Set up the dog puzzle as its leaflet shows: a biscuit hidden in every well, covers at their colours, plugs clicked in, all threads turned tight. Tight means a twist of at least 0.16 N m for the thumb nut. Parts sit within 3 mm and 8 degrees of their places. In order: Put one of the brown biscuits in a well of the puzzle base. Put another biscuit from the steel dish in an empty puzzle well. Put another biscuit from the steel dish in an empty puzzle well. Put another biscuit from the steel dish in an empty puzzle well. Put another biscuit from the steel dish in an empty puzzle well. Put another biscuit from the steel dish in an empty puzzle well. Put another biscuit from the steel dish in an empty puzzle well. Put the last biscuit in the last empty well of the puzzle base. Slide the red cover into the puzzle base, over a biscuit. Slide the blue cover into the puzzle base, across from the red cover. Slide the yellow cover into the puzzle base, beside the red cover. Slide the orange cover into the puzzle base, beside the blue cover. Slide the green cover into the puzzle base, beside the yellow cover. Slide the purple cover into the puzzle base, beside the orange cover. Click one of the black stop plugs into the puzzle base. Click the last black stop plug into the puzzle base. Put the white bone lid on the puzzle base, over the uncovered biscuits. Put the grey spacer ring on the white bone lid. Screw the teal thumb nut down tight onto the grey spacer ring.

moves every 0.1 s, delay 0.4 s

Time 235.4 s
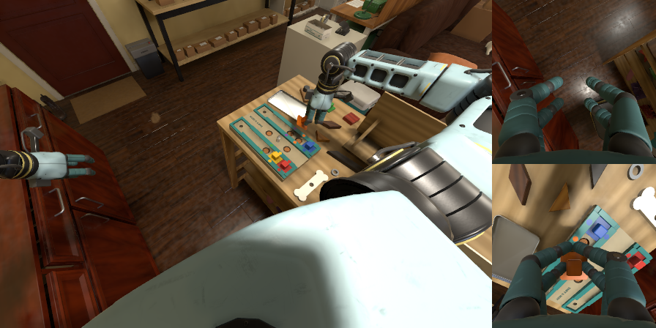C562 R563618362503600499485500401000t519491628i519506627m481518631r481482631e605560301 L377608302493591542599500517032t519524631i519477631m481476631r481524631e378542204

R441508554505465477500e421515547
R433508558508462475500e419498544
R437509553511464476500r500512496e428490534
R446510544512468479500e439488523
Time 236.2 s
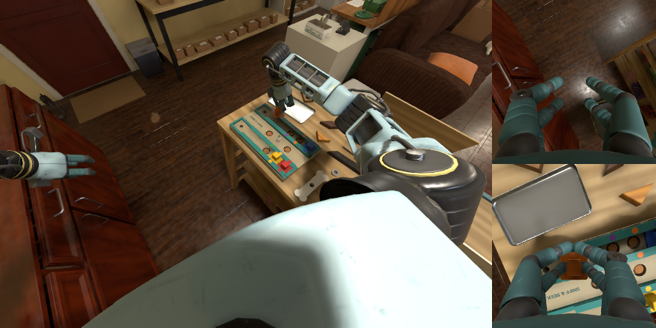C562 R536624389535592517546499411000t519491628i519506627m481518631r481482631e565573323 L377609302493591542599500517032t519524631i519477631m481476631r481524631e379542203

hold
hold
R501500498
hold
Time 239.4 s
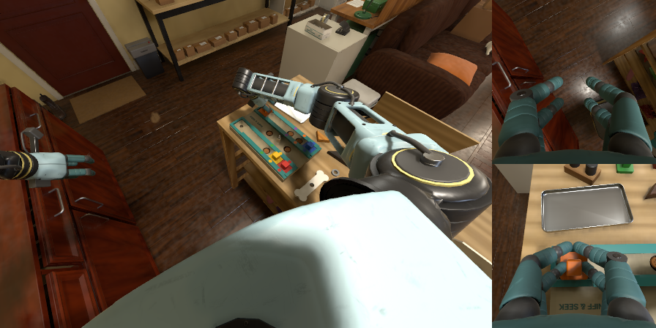C562 R525631397548578539563500422000t519491628i519506627m481518631r481482631e555571325 L377608302493591542599500517032t519524631i519477631m481476631r481524631e378542203

R505502496
R507500493
R509500490
R509500489
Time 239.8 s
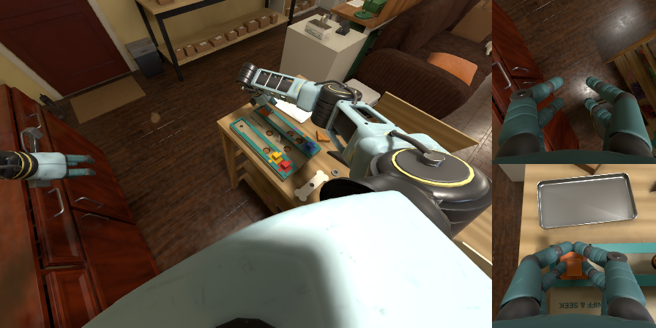C562 R526633397542584533562500422000t519491628i519506627m481518631r481482631e556571325 L377608302493591542599500517032t519524631i519477631m481476631r481524631e378542203

R507500492
hold
R502500498
hold
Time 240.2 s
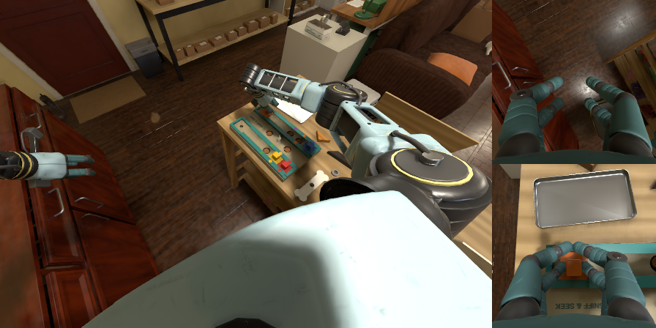C562 R528633395541585534563500422000t519491628i519506627m481517631r481482631e561571325 L377608302493591542599500517032t519524631i519477631m481476631r481524631e378542203

hold
hold
hold
hold
hold
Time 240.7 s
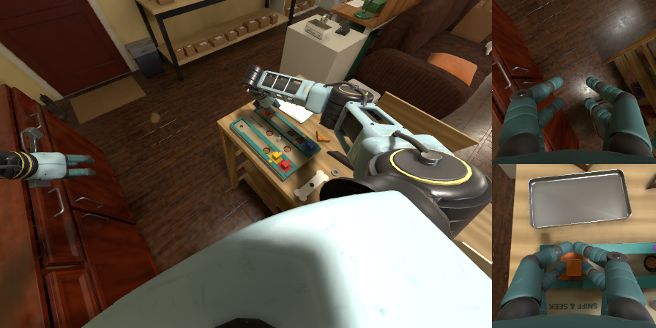C562 R529633394541585533562500422000t519491628i519506627m481517631r481482631e562571325 L377608302493591542599500517032t519524631i519477631m481476631r481524631e378542204

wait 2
R507499491
R515499482
R526499469
R534499458
R540499451
R542499448499501500500
R543499448
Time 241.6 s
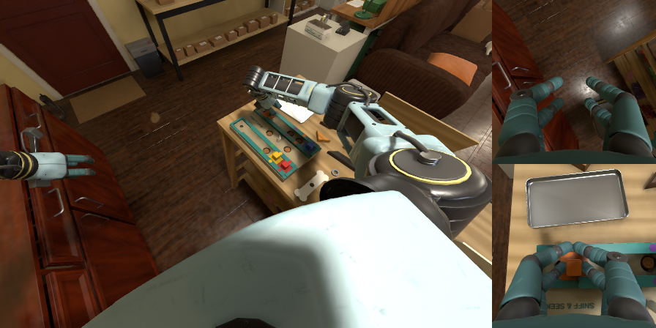C562 R532633391541585534563501422000t519491628i519506627m481517631r481482631e569571323 L377609302493591542599500517032t519524631i519477631m481476631r481524631e379542203

R541500450
R536500455
R530500462
R523499471
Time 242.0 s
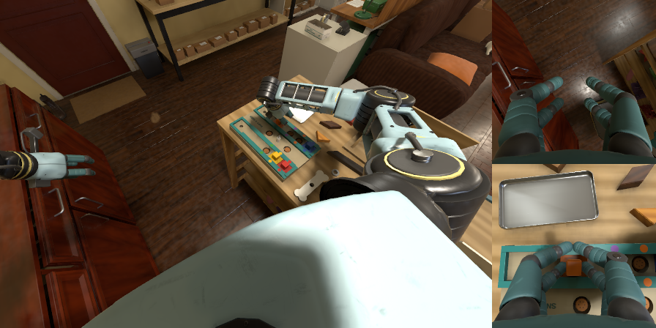C562 R544633375541585534563501422000t519491628i519506627m481517631r481482631e587567316 L377608302493590542599500517032t519524631i519477631m481476631r481524631e378542204

R518499479
R513500485
R509500489
hold
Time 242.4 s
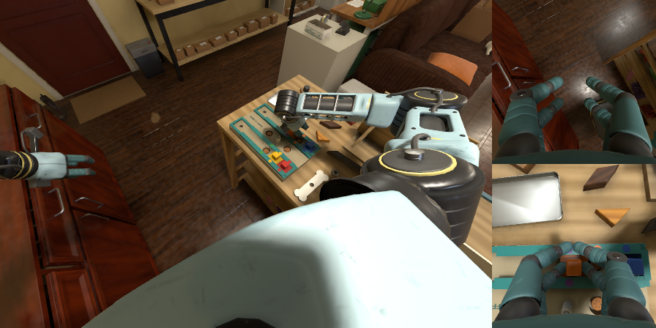C562 R556633361541585534563501422000t519491628i519506627m481517631r481482631e598561309 L377608302493591542599500517032t519524631i519477631m481476631r481524631e378542204

R503499496
hold
hold
hold
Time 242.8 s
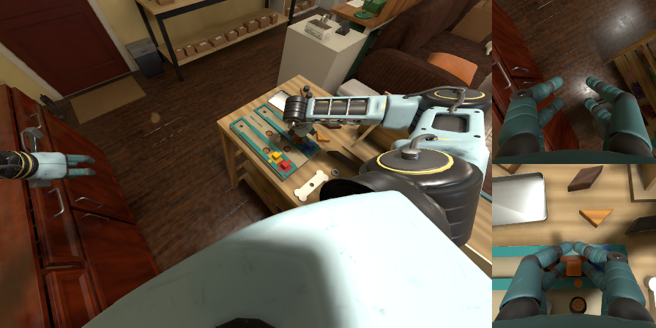C562 R560633357541585533562500422000t519491628i519506627m481517631r481482631e602559306 L377608302493591542599500517032t519524631i519477631m481476631r481524631e378542204

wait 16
Rt500498501i500502501m500489496r500511496
Rt500491502i500511503m500498498r500502498
Rt500482503i500521504m500510500r500491500
Rt500480502i500523503m500514500r500486500
Rm500514501r500487501
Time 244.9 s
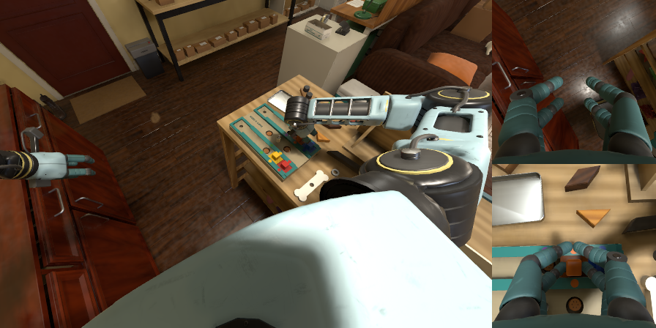C562 R560633356541585533562500422000t519490628i519507627m481517631r481482631e602559306 L377608302493591542599500517032t519524631i519477631m481476631r481524631e378542204

R500500499m500508500
Rm500507500r500497500
Rm500507500
Rm500508500
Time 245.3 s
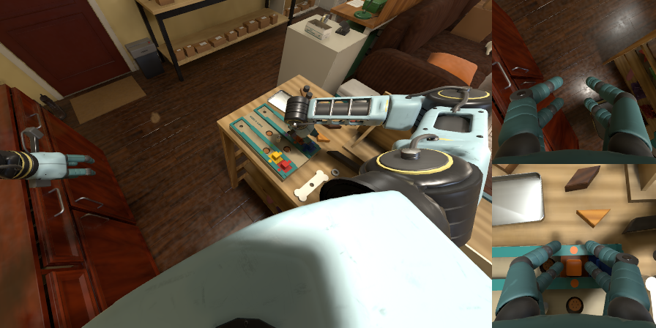C562 R560633356541585533562500422042t519470631i519528631m481527631r481471631e602559306 L377608302493591542599500517032t519524631i519477631m481476631r481524631e378542204

Rm500509501
Rm500509501
Rm500509501
R501497497m500510501
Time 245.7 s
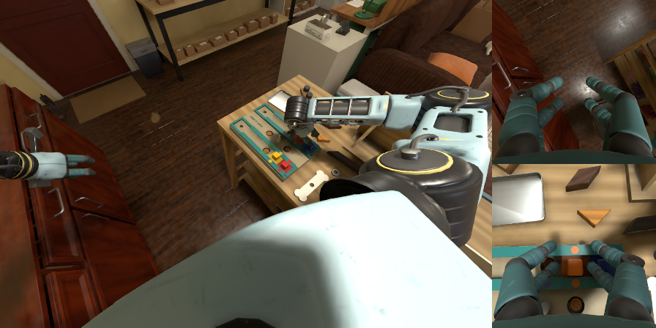C562 R560633356541585533562500422047t519468631i519532631m481528630r481468631e602559306 L377609302493591542599500517032t519524631i519477631m481476631r481524631e378542204

R502489497
R507481500499503501500
R519475505498510503500m500509500
R532478511496518506500
R544487516495527509500m500503500
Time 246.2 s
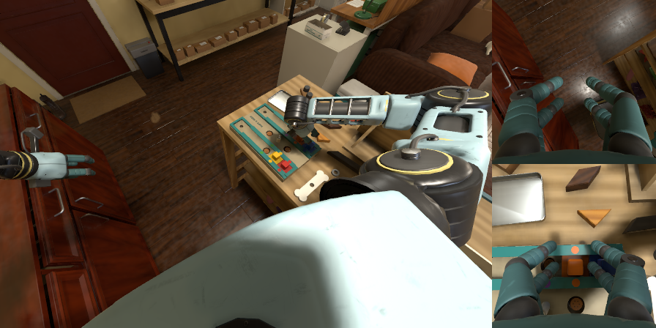C562 R560632356541585533562500421047t519468631i519532631m481531631r481468631e602558306 L377609302493591542599500517032t519524631i519477631m481476631r481524631e378542203

R548497517495530511500m500496500
R546503517496529511500m500494500
R539504514497524509500m500494500
R530503510499517506500
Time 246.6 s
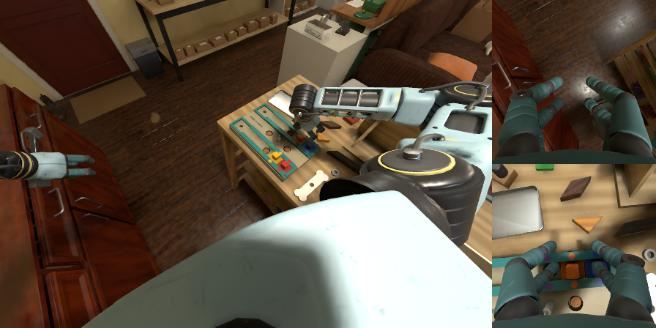C562 R567625359541588525551500414048t519468631i519532631m481539631r481468631e605554303 L377608302493590542599500517032t519524631i519477631m481476631r481524631e378542204

R521502506500511504500
hold
hold
hold
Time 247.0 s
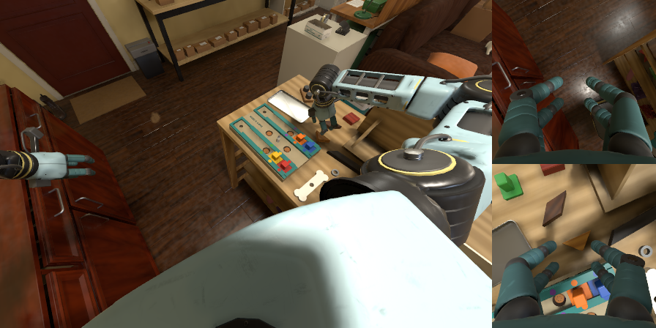C562 R581626364536593507521499402048t519468631i519532631m481534631r481468631e606552301 L377608302493591542599500517032t519524631i519477631m481476631r481524631e378542204

hold
hold
hold
hold
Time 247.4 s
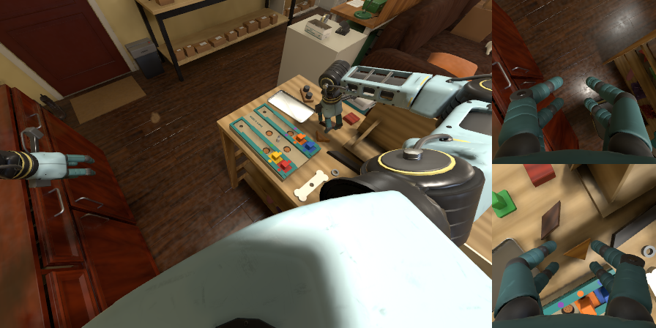C562 R585627365534594505515500401048t519468631i519532631m481533631r481468631e606551301 L377608302493591542599500517032t519524631i519477631m481476631r481524631e378542204

R499500499
hold
hold
R500499499
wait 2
B502500500
B510502500
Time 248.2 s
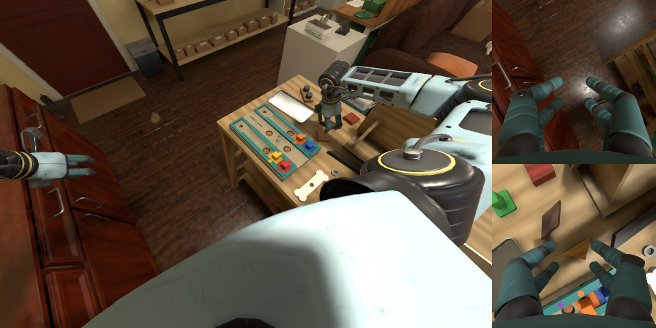C562 R585627365534594505515500401048t519468631i519532631m481533631r481468631e606551301 L377608302493591542599500517032t519524631i519477631m481476631r481524631e378542204

B522505500
B534507500
B542508500
B547509500
B549510500
B547509500
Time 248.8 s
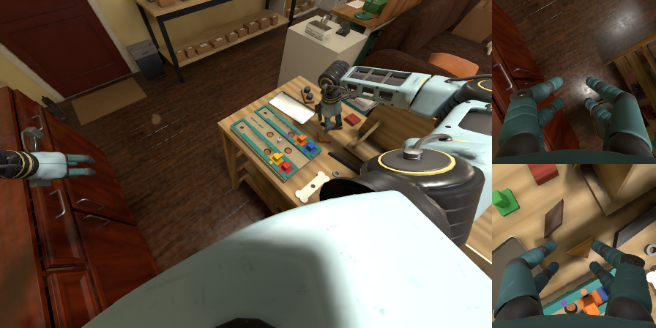C561 R584627366534594505515501401048t519468631i519532631m481533631r481468631e603552305 L376608303492590542599500517032t519524631i519477631m481476631r481524631e375542208

B541508500
B532506500
B520504500
B508502500
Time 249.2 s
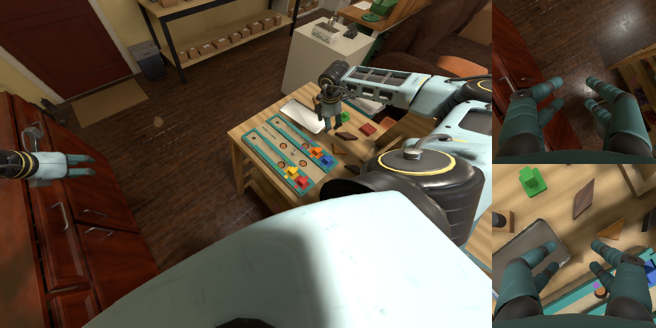C562 R585627365534594505515500401048t519468631i519532631m481533631r481468631e605551303 L377609302493591542599500517032t519524631i519477631m481476631r481524631e377542205

hold
hold
hold
hold
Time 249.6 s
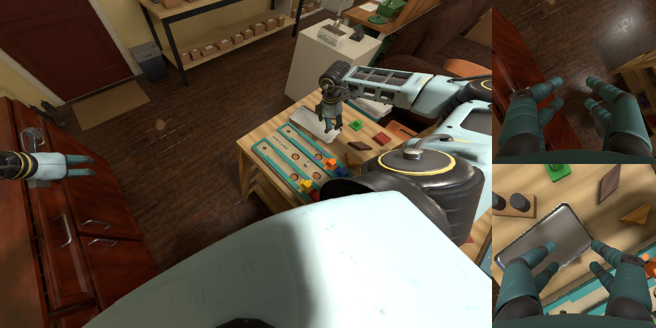C562 R586627364534594505515500401048t519468631i519532631m481533631r481468631e608551299 L377609301493591542599500517032t519524631i519477631m481476631r481524631e379542201

hold
hold
hold
hold
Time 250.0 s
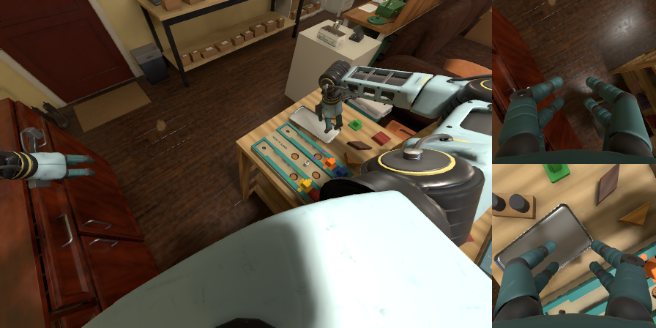C562 R585627365534594505515500401048t519468631i519532631m481533631r481468631e606552302 L377608302493590542599500517032t519524631i519477631m481476631r481524631e377542205

R510500502500498500500
R521501507500496500500
R538503513500492500500
R552503517500488500500
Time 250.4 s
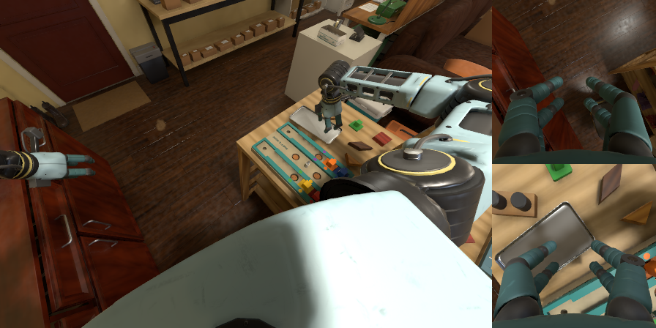C562 R585627365534594505515500401048t519468631i519532631m481533631r481468631e606551301 L377608302493591542599500517032t519524631i519477631m481476631r481524631e378542204

R564503520501483500500
R570503522501480500500
R572504524501479500500
R571504524501479499500
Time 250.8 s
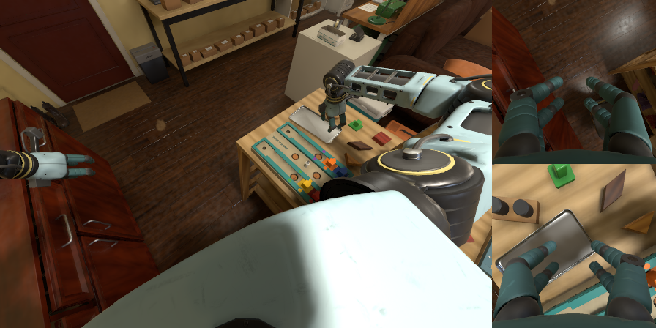C562 R593628368533594506520499402048t519468631i519532631m481533631r481468631e608550300 L377609302493591542599500517032t519524631i519477631m481476631r481524631e378542204

R565505522502482499500
R556506518502485499500
R541509513502489499500
R527511507501493499500
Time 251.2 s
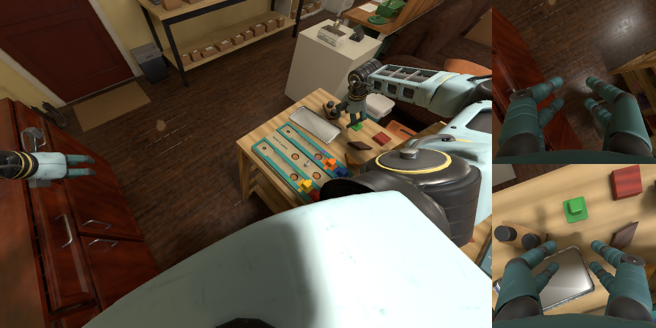C562 R615630376530594513541499409048t519468631i519532631m481532631r481468631e608549299 L377608302493590542599500517032t519524631i519477631m481476631r481524631e378542204

R514509503501496499500
hold
R501501500
hold
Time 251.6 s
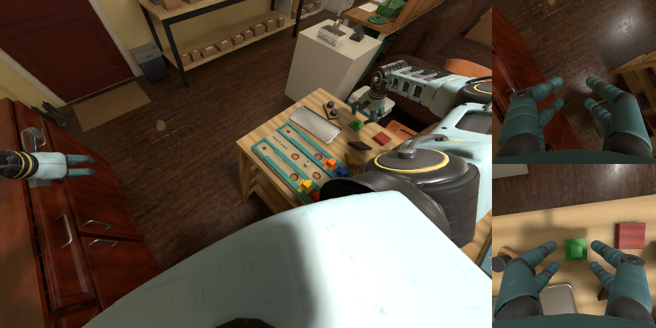C562 R633633383528594519556500417048t519468631i519532631m481532631r481468631e605554302 L377608302493591542599500517032t519524631i519477631m481476631r481524631e378542204

hold
hold
hold
hold
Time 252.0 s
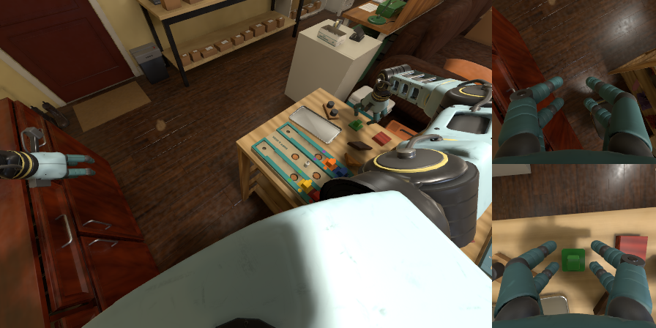C562 R635635383528594520558500418048t519468631i519532631m481532631r481468631e605555302 L377608302493591542599500517032t519524631i519477631m481476631r481524631e378542204

hold
hold
R499498499
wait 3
R499508498t500506500i500494500m500494500r500506500
R499517498500499500500t500512500i500488500m500488500r500512500
R498520498t500512500m500488500r500512500
R499516499t500512500i500488500m500487500r500512500
R499510499t500511500i500489500m500488500r500512500
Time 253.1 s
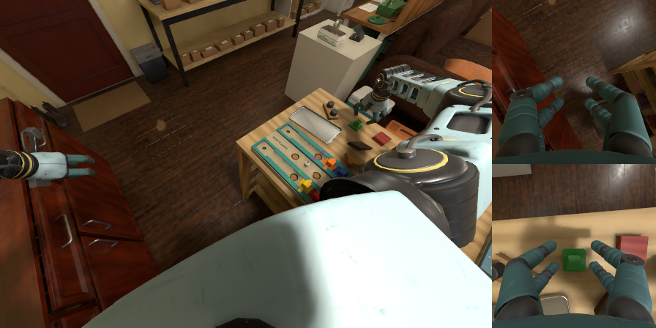C562 R635635384528594520558500418045t519469631i519531631m481531631r481469631e605555303 L377608302493591542599500517032t519524631i519477631m481476631r481524631e378542204

Rt500503499i500496499m500495499r500504499
Rt500502498i500495498m500492496r500508497
Rt500504497i500492496m500487494r500512494
Rt500504498
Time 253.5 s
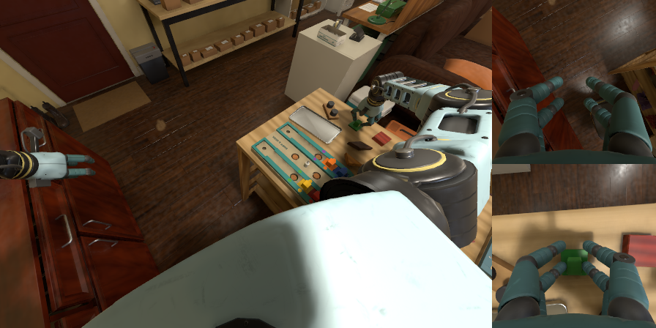C562 R635641384528594520558500419016t519485631i519517631m481518632r481482632e603558304 L377608302493591542599500517032t519524631i519477631m481476631r481524631e378542204

hold
Ri500498499r500512496
R499498498
R497490498500499500500
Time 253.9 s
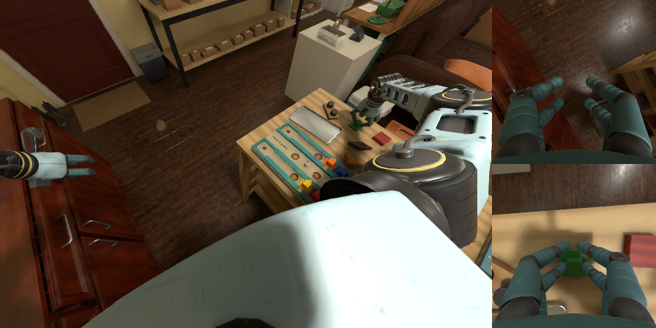C562 R635641384528594520558500419004t519489628i519509628m481518631r481482630e603559304 L377608302493591542599500517032t519524631i519477631m481476631r481524631e378542204

R492480498500498500500
R475473498501494500500
R455472497501490500500
R438476496500486500500
R428480496500483500500
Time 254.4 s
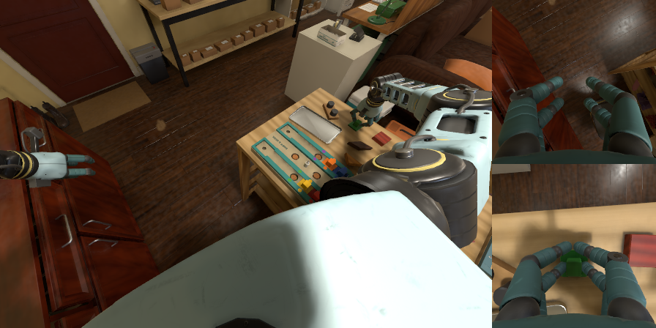C562 R634640383528594520559500419001t519490628i519507627m481517631r481482630e604557303 L377608302493591542599500517032t519524631i519477631m481476631r481524631e378542204

R423484496499481501500
R420486496500480501500
R420486496500479501500
R419486495500478501500
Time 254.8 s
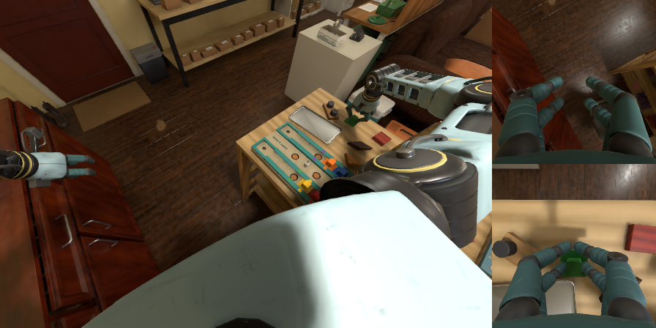C562 R619632383526594524568500427001t519490628i519507627m481517631r481482630e608550299 L377608302493591542599500517032t519524631i519477631m481476631r481524631e378542204

R419486495500477501500
R420486495499478500500
R420486496500479500500
R422486496500481500500e482516521
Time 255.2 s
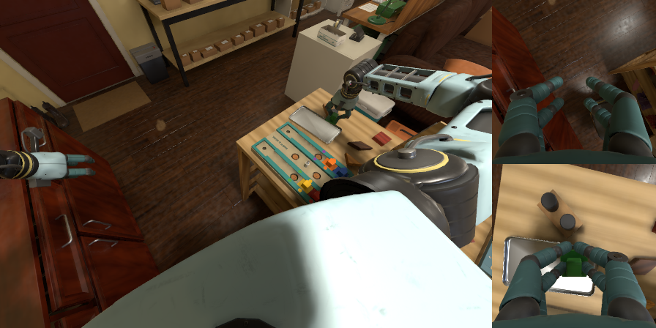C562 R593627382520594529583500444001t519490628i519507627m481517631r481482630e608549299 L377608302493591542599500517032t519524631i519477631m481476631r481524631e378542204

R429487496500484501500
R439489496500487501500
R453492496500490501500
R466494496
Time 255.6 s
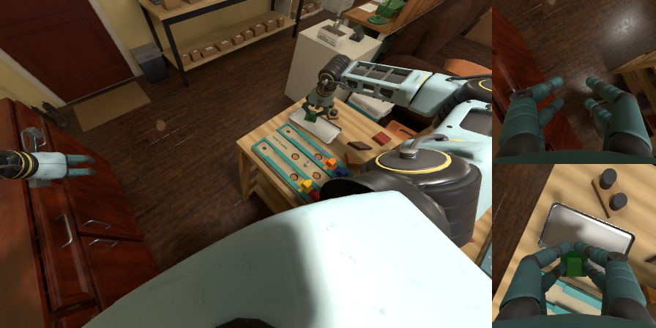C562 R566623381512594533594499467001t519490628i519507627m481517631r481482630e604554304 L377608302493591542599500517032t519524631i519477631m481476631r481524631e378542204

R480496497500496500500
hold
R498499499
hold
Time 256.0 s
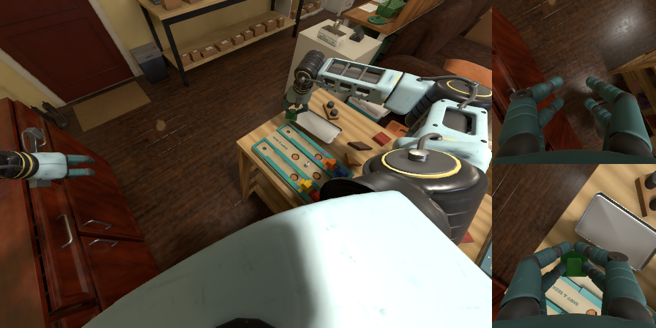C562 R546620380507594534598500481001t519490628i519507627m481517631r481482630e598558310 L377609302493591542599500517032t519524631i519477631m481476631r481524631e378542204

hold
hold
hold
hold
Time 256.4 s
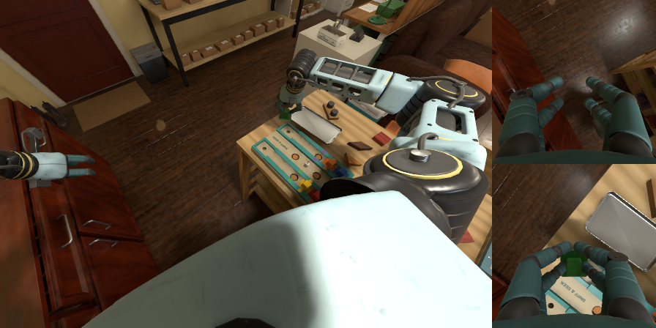C562 R543619380506594534599500483001t519490628i519507627m481517631r481482630e597559311 L377609302493591542599500517032t519524631i519477631m481476631r481524631e378542204

hold
R501500499
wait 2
R501499499
hold
B495499500
B484497500
B469494500
B456491500
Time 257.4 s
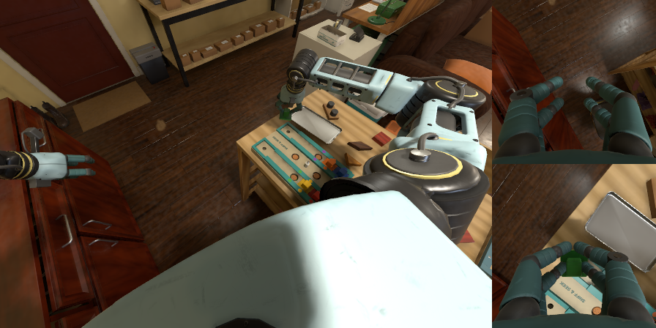C562 R543619380506594534599500483001t519490628i519507627m481517631r481482630e597559311 L377609302493591542599500517032t519524631i519477631m481476631r481524631e378542204

B448490500
B445489500
B448489500
B456491500
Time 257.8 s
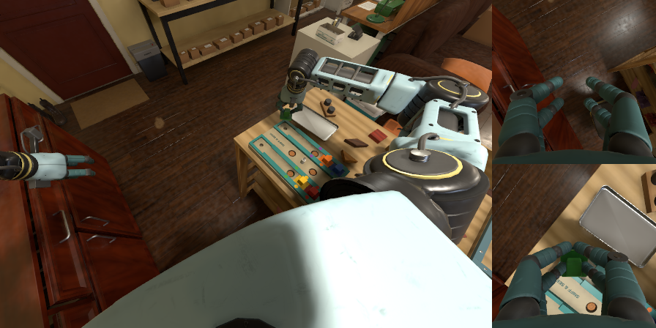C562 R544619378506594534599499483001t519490628i519507627m481517631r481482630e600558308 L378609301493591542599500517032t519524631i519477631m481476631r481524631e380542201

B468494500
B483497500
hold
hold
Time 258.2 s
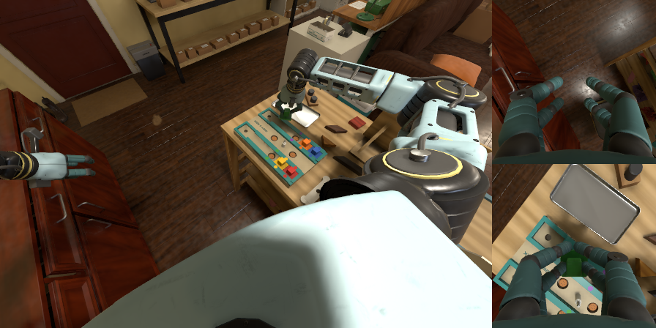C562 R542619380506594534599500483001t519490628i519507627m481517631r481482630e595559312 L376608303492590542599500517032t519524631i519477631m481476631r481524631e377542206

hold
hold
hold
hold
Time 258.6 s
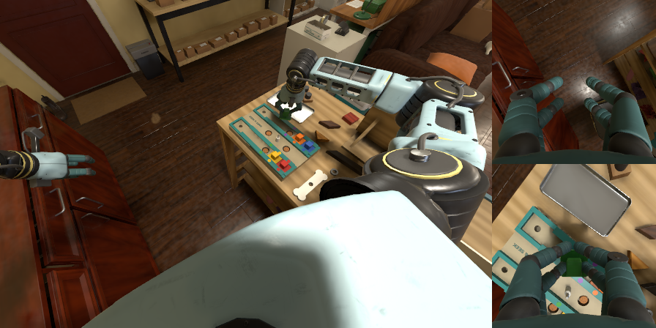C562 R543619380506594534599500483001t519490628i519507627m481517631r481482630e597559311 L377609302493591542599500517032t519524631i519477631m481476631r481524631e378542204

hold
hold
hold
hold
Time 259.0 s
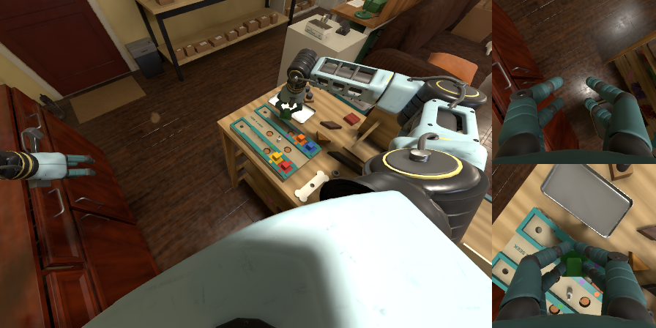C562 R543619380506594534599500483001t519490628i519507627m481517631r481482630e597559311 L377608302493590542599500517032t519524631i519477631m481476631r481524631e378542204

hold
hold
hold
hold
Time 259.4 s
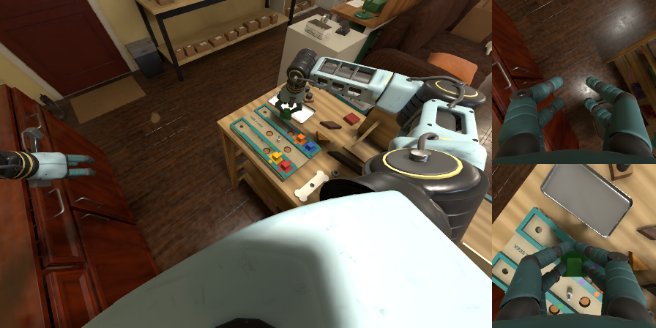C562 R543619380506594534599500483001t519490628i519507627m481517631r481482630e597559310 L377609302493591542599500517032t519524631i519477631m481476631r481524631e378542203

hold
hold
hold
hold
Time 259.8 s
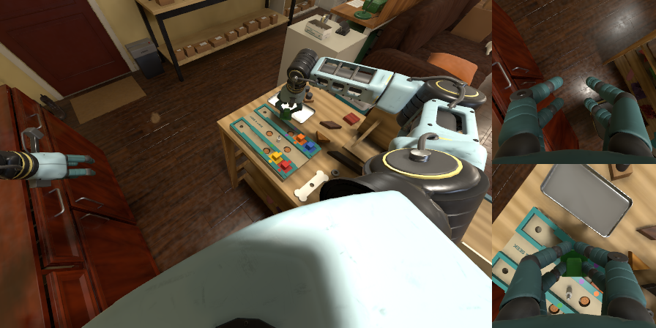C562 R543619380506594534599500483001t519490628i519507627m481517631r481482630e597559311 L377609302493591542599500517032t519524631i519477631m481476631r481524631e378542204

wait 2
R489501498500504500500
R476504497500509500500
R456507496500518500500
R440510494500526500500
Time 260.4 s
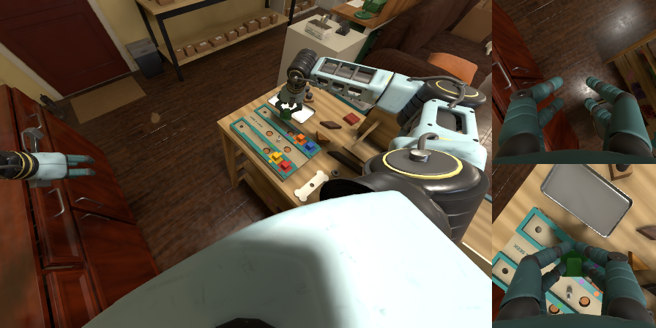C562 R543619380506594534599500483001t519490628i519507627m481517631r481482630e597559311 L377609302493591542599500517032t519524631i519477631m481476631r481524631e378542204

R428511493500534500500
R424512491501538500500
R427512491501536500500
R435512491501531500500
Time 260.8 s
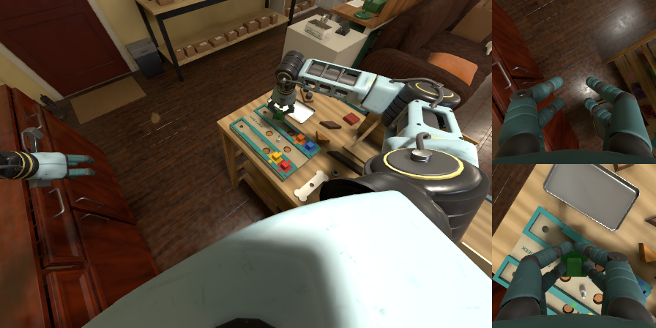C562 R531621379511594532594500467001t519490628i519507627m481517631r481482630e587564317 L377609302493591542599500517032t519524631i519477631m481476631r481524631e378542204

R452513492501522500500
R468514494501514500500
R484510496501508500500
hold
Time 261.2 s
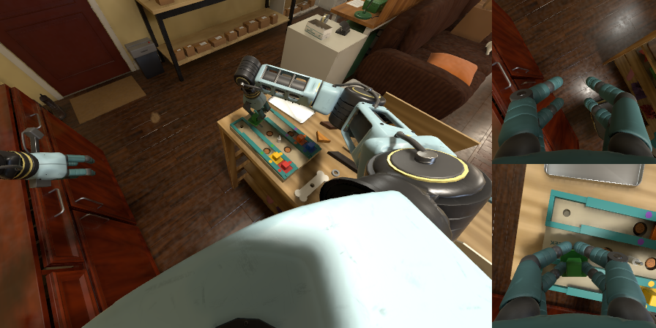C562 R508626376523594524573500432001t519490628i519507627m481517631r481482630e562572324 L377609302493591542599500517032t519524631i519477631m481476631r481524631e379542203

hold
hold
hold
R501500500
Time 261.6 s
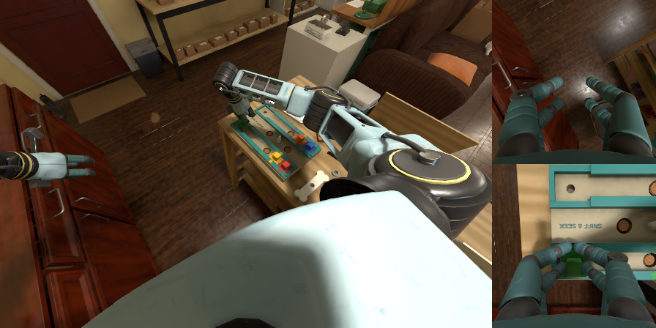C562 R499629375527594522563500423001t519490628i519507627m481517631r481482630e551574324 L377609302493590542599500517032t519524631i519477631m481476631r481524631e379542203

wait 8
R501501498504499495500
R500504498508499491500
R500506498508499491500
R499506498
R499504497
